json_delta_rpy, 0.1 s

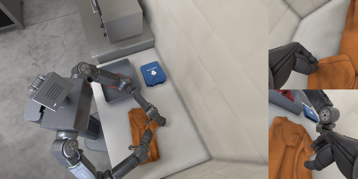R 467 -102 107, 6 17 -98, 30 94 18, 40, tips 13 13 104, 18 65 105, 3 66 105, -11 66 102, -23 67 92. L 579 -1 12, -1 1 -100, -90 45 1, 0, tips 11 -32 104, 18 -40 105, 3 -40 105, -11 -38 103, -23 -40 92. Base. Camera 448 -218 1208, -7 39 -92, 100 5 -5

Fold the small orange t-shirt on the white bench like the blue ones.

{"left": {"position": {"x": -0.3, "y": 0.2, "z": 2.6}}}
